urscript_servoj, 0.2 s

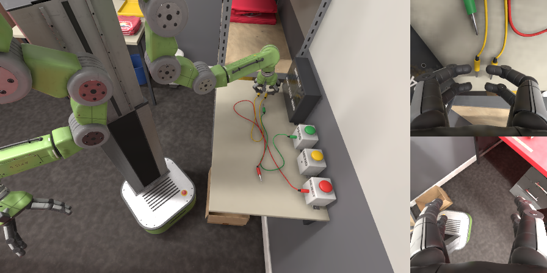R joints 99 -57 67 89 94 -144 51, 192 -391 89, 59 14 -79, 15 -99 -7, 126, tips 18 -74 147, 18 74 147, -18 74 147, -18 -74 147. L joints 72 -9 51 59 25 -101 -12, 206 676 45, -1 32 -95, -88 -46 -15, 22, tips 18 19 131, 18 -19 130, -18 -19 130, -18 19 131. Torso joints 842. Base. Camera 602 -109 776, -42 39 -82, 65 76 2
servoj([1.7290, -0.9872, 1.1674, 1.5486, 1.6396, -2.5122, 0.8837]) # right
rq_move(0) # right
set_thumb([0.018, -0.074, 0.147]) # right
set_index([0.018, 0.074, 0.147]) # right
set_middle([-0.018, 0.074, 0.147]) # right
set_ring([-0.018, -0.074, 0.147]) # right
servoj([1.2601, -0.1614, 0.8942, 1.0304, 0.4358, -1.7556, -0.2172]) # left
rq_move(210) # left
set_thumb([0.018, 0.019, 0.131]) # left
set_index([0.018, -0.019, 0.130]) # left
set_middle([-0.018, -0.019, 0.130]) # left
set_ring([-0.018, 0.019, 0.131]) # left
set_torso([0.842])
set_base([0.000, 0.000, 0.0000])

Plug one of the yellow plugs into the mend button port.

servoj([1.7289, -0.9875, 1.1671, 1.5494, 1.6391, -2.5117, 0.8835]) # right
servoj([1.2377, -0.0179, 0.8506, 0.8731, 0.4402, -1.8449, -0.1764]) # left
set_thumb([0.018, 0.020, 0.131]) # left
set_index([0.018, -0.020, 0.130]) # left
set_middle([-0.018, -0.020, 0.131]) # left
set_ring([-0.018, 0.019, 0.130]) # left
